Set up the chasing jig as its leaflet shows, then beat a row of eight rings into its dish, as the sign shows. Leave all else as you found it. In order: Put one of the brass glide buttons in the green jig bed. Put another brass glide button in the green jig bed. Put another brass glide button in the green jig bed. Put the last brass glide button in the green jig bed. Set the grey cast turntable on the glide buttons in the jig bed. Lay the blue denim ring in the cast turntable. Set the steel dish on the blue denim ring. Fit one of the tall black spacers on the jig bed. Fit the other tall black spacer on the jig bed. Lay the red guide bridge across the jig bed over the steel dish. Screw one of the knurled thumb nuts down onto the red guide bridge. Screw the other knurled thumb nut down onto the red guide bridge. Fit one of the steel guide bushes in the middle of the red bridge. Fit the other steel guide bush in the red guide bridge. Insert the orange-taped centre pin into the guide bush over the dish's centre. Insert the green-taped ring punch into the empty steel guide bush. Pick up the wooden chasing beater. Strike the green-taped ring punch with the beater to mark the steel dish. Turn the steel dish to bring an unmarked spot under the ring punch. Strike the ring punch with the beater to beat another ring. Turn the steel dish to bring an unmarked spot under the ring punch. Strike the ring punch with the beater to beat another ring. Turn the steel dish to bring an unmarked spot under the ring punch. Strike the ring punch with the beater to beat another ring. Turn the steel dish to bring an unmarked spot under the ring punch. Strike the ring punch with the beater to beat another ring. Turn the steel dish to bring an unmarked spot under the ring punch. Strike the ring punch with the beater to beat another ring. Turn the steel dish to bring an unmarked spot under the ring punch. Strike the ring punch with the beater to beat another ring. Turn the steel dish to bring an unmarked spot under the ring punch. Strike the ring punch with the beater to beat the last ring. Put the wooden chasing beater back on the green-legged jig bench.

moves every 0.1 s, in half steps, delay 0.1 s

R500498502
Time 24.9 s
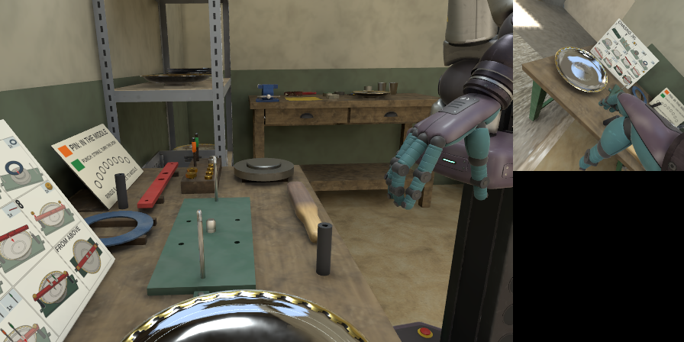C516 R563543365500600500402500478096t515488623i521606624m504606625r487607622l472604602e599430438

B501504498
B504514493
R502500500 B507528486
B511540480
B514550476
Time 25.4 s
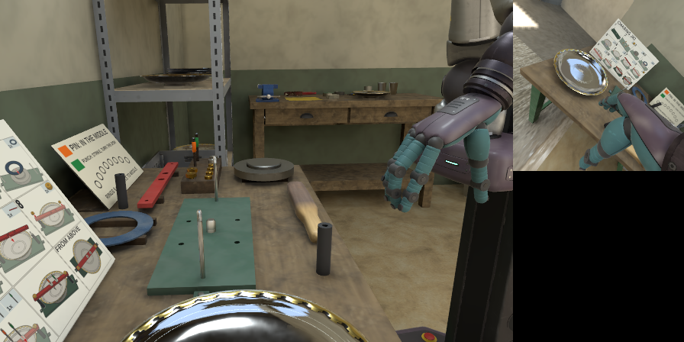C516 R560543360500600500402500481096t515488623i521606624m504606625r487607622l472604602e598431433

B515556473
B516558471
B516556472
B514551474
B512543478
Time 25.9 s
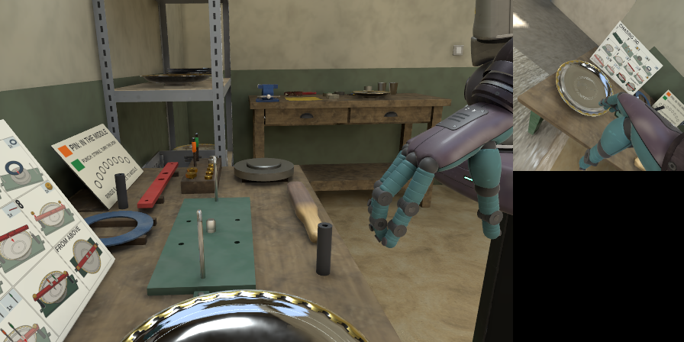C516 R547543336500600500400500491096t515488623i521606624m504606625r487607622l472604602e593431406

B509533484
B505520491
hold
hold
hold
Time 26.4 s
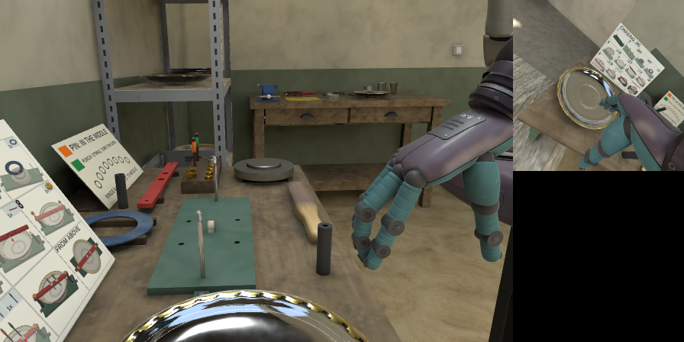C516 R541543327500600500400500496096t515488623i521606624m504606625r487607622l472604602e589430393

hold
hold
hold
hold
hold
